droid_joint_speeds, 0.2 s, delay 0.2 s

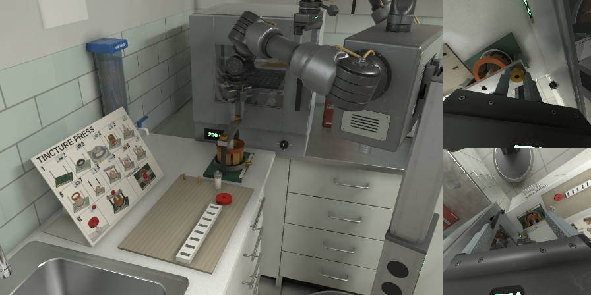R joints 140 7 -88 119 -67 47 -147, 316 -20 1386, 0 0 -100, 0 100 0, 110. L joints 103 -14 -125 61 -61 29 -34, 583 -27 1093, 0 0 -100, -38 -93 0, 27. Torso joints 908. Base. Camera -175 1094 1650, 53 -71 -46, -80 -60 0

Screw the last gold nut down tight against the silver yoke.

[0.00, -0.01, 0.00, 0.00, 0.00, 0.00, 0.01, 0.00, -0.20, 0.07, 0.48, -0.16, -0.46, -0.37, 1.70, 0.62, 0.000, 0.000, 0.000, 0.00]
